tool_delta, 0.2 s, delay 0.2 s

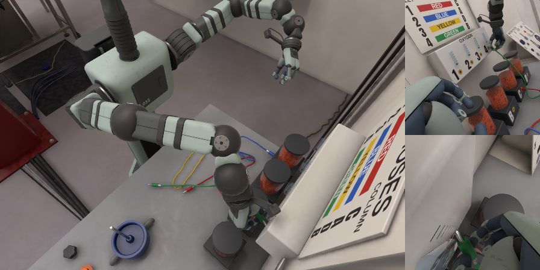R 132 606 153, 73 66 18, -50 70 -51, 4, tips 15 26 90, 16 46 93, 6 38 53, -8 37 47. L 251 576 603, -37 85 -38, -20 33 92, 14, tips 14 -21 90, 14 -58 92, 6 -36 63, -8 -34 55. Base. Camera 861, -2 83 55, 100 3 0

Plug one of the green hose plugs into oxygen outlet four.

R505500493500500500496t502516492i503483487m500500500r500500500 L499500500t500500500i500500499m500500499r500500500 B500500500
